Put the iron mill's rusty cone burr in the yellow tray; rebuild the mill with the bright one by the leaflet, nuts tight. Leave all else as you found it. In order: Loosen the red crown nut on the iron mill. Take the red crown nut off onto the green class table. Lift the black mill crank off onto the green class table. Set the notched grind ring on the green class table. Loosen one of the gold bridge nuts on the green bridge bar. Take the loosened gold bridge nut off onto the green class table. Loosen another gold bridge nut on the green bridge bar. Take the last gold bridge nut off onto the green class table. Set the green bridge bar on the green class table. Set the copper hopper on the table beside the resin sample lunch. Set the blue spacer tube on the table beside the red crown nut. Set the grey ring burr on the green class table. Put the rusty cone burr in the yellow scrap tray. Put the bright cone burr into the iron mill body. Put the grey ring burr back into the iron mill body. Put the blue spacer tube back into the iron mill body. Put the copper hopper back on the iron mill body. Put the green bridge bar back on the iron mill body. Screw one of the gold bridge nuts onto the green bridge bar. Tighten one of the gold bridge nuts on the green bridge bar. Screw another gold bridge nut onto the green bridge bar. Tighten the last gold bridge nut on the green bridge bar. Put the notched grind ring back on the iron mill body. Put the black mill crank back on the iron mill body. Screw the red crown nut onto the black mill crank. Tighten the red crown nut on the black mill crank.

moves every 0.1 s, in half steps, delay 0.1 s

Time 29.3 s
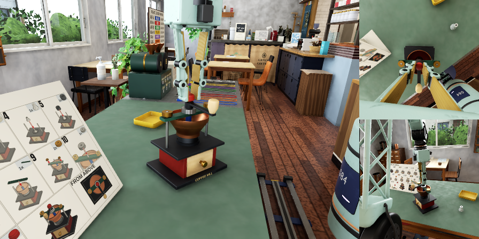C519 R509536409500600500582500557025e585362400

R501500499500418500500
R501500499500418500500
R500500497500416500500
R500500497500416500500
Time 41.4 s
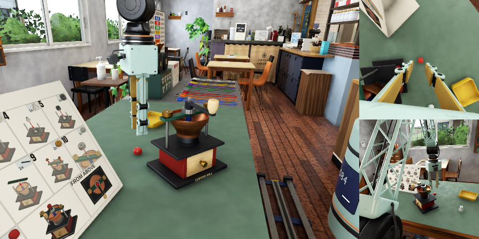C519 R473566428499600500464499593046e545388413

R560422469500556497500
R563426466498556496500
R564426467497554497500
R564426467497554497500
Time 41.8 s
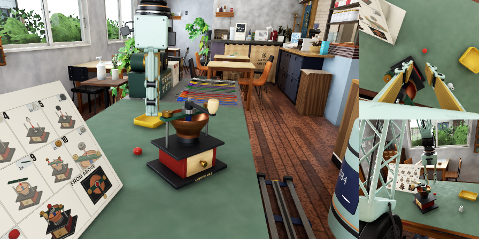C519 R485548421498600501506499600045e562375407

R566426466498554496500
R563428466497554494500
R561432467497552494500
R555444472498548496500
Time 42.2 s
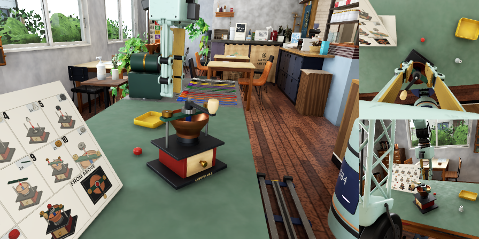C519 R499533414498600501545500589045e582363402

R542466476498544496500
R528500485497540494500
R515526493497534494500
R506538497498522496500
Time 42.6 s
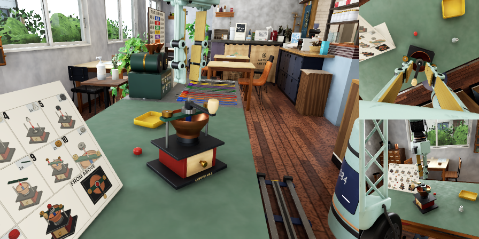C519 R508525409499600501573501569046e594358398

R501532499
R500518500
hold
R503498500
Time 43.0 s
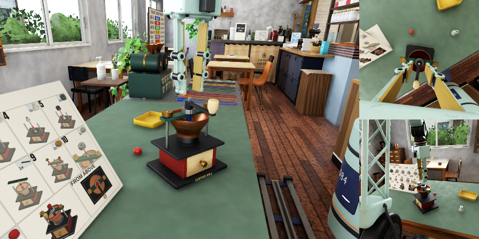C519 R509531409500600500579499561046e589361399

hold
R500502500
R500510500500502500500
R500522500
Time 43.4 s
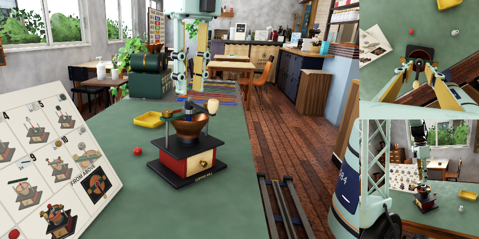C519 R509531409500600500579500561046e589360399

R500534500
R500540500
R500536500
R500524500
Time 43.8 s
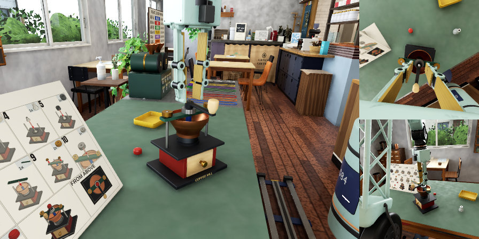C519 R509538409501600500579499561046e583363400

hold
R500504500
hold
R500500500499500501460
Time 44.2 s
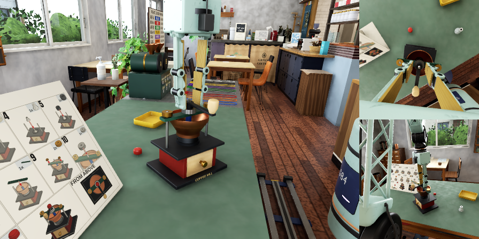C519 R509541409501600500579499561046e581364400

R500500500499500501460
R500500500500500500460
R500500500500500500460
R500500500500500500469
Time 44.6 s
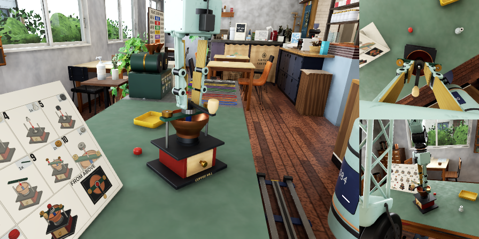C519 R509541409500600500579500561031e581364400

hold
hold
hold
hold
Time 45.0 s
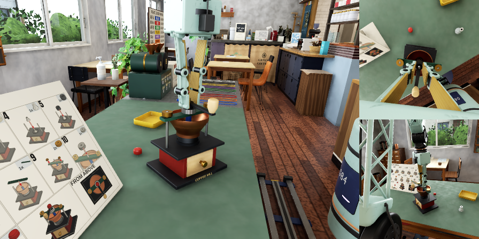C519 R509541409500600500579500561023e581364400

hold
R500484500
R500468500
R500446500
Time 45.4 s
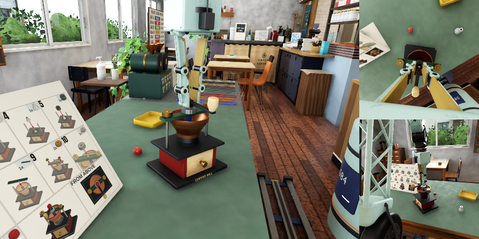C519 R509539409500600500579500561023e582363400

R494434500
R480442500
R460466501
R434496503
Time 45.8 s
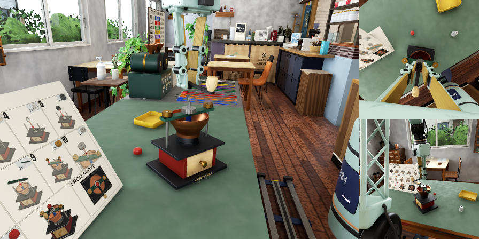C519 R506527409499600500579501561023e590360399

R417518503
R404532505
R401534505
R402538504
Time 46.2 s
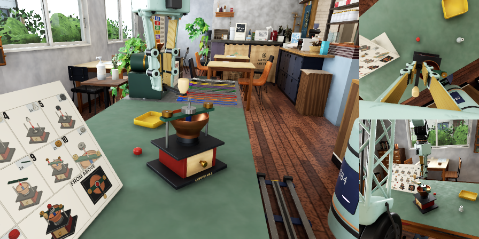C519 R488531410502600500579498561023e576366400

R407546502
R415560502
R426572502
R442586500
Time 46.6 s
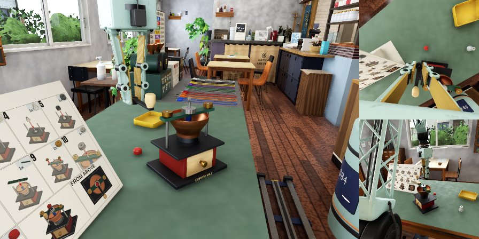C519 R469542411503600500579498561023e557377401

R458594501
R475600501
R487602499
R496602499
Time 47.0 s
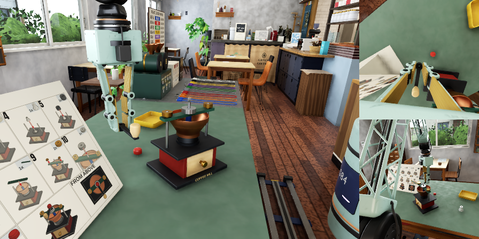C519 R461562411502600500579499561023e541390403

R500600500502498504500
R503588500
R501568499
R501544499
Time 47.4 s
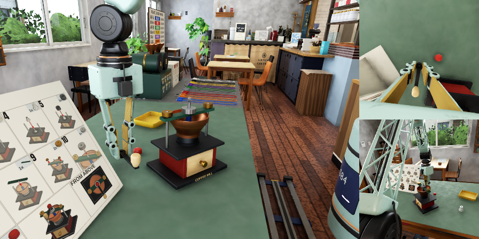C519 R461582411501600500579499561023e530401404

R503528500
R503512500
hold
R500500500
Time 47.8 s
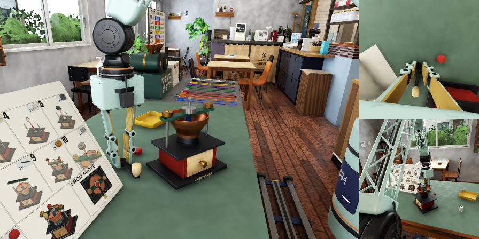C519 R461588411500600500579500561023e526405404

hold
hold
hold
R500500500500500500521
hold
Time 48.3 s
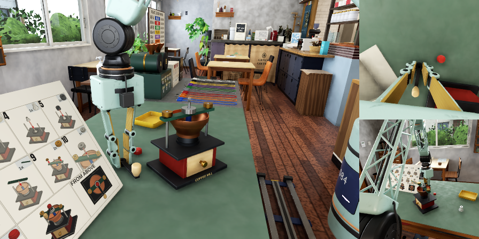C519 R461588411500600500579500561023e526405404

hold
hold
hold
hold
R500492500
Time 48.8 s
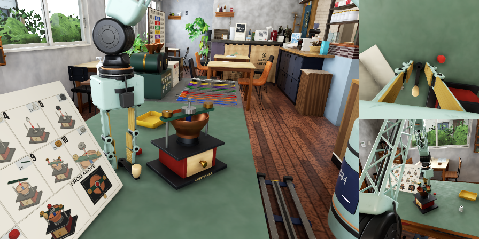C519 R461588411500600500579500561044e526405404

R500476500
R501450499
R503426500
R508408500
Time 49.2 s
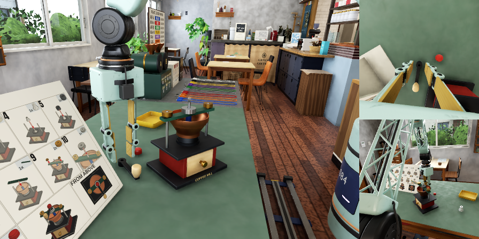C519 R461580411499600500579500561044e529401404

R517398500
R530398498500502497503
R542402499
R555410497499500499505
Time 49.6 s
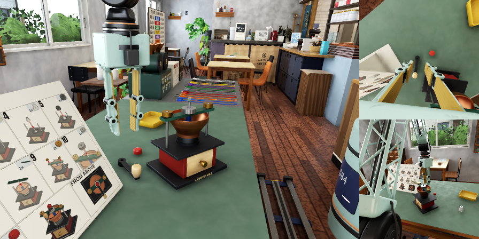C519 R466559410499600501579501561044e543388402

R568418498
R578426497498500496503
R586434497
R589440496500500494503
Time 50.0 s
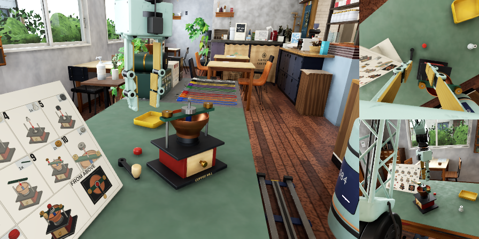C519 R481541410498600500579502561052e562374401

R592444496
R589448496
R583452497
R566468497500502494503
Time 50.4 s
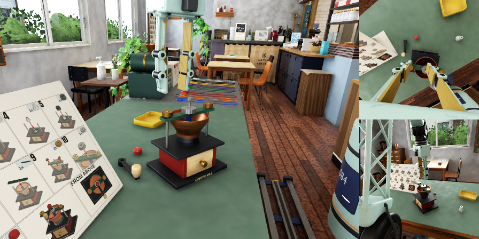C519 R500529409498600500579502561055e583363399

R545492499
R524514501
R510528501
R503526500
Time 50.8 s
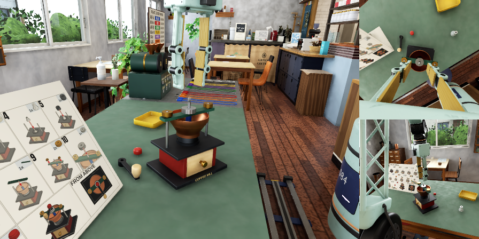C519 R509528409499600500580501560058e592359399

hold
hold
hold
hold
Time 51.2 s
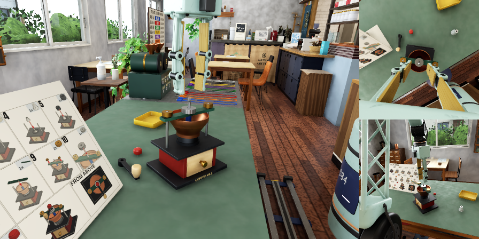C519 R509531409500600500580500560058e589360399

R500514500
R500530500
R500548500
R500554500
